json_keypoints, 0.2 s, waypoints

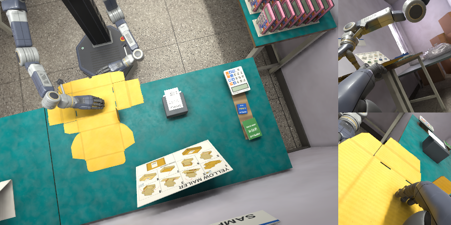R 623 -19 795, 1 3 -100, 8 100 3, 96, tips 16 -13 123, 21 106 124, 4 106 125, -13 107 122, -28 104 102. L 416 73 695, 6 -73 -68, -34 62 -71, 96, tips 15 36 106, 21 -130 107, 4 -130 108, -13 -131 105, -30 -123 86. Base. Camera 1005 339 1937, -19 4 -98, 25 97 0
{"right": {"points": [622.3, -22.7, 914.8, 619.0, -76.7, 793.0, 627.8, 38.9, 796.7], "thumb": [16.0, -12.7, 122.9], "index": [21.0, 106.2, 124.0], "middle": [4.0, 105.7, 125.0], "ring": [-12.5, 106.7, 121.6], "little": [-28.1, 104.4, 102.2]}, "left": {"points": [408.7, 161.6, 775.7, 396.6, 109.5, 653.6, 435.9, 37.4, 735.6], "thumb": [15.3, 36.1, 106.5], "index": [21.1, -129.9, 107.3], "middle": [3.7, -130.5, 108.4], "ring": [-12.7, -130.6, 104.5], "little": [-29.8, -122.5, 86.5]}, "base": [0.0, 0.0, 0.000]}

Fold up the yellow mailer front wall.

{"right": {"points": [622.5, -22.9, 903.2, 618.2, -78.4, 782.1, 627.4, 37.2, 784.4], "thumb": [14.4, -12.2, 122.9], "index": [21.1, 105.6, 124.2], "middle": [3.9, 107.6, 126.1], "ring": [-12.6, 106.7, 121.6]}, "left": {"points": [419.1, 158.5, 828.0, 406.2, 114.7, 702.8, 448.7, 38.2, 779.0], "thumb": [15.2, 36.3, 106.3], "index": [21.1, -130.1, 107.2], "middle": [3.7, -130.4, 108.5], "ring": [-12.6, -130.1, 105.1], "little": [-30.3, -124.3, 83.7]}, "base": [0.2, 0.2, 0.000]}
